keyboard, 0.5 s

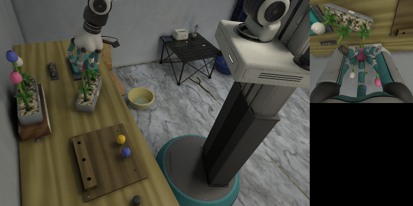R -222 480 686, -32 95 -2, -58 -21 -78, 23, tips 0 -20 146, 19 -7 146, 12 15 146, -11 16 147, -19 -7 146. Camera 718, 9 69 72, 99 -12 0

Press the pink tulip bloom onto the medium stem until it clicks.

> f9 s2 k2 j3 x15
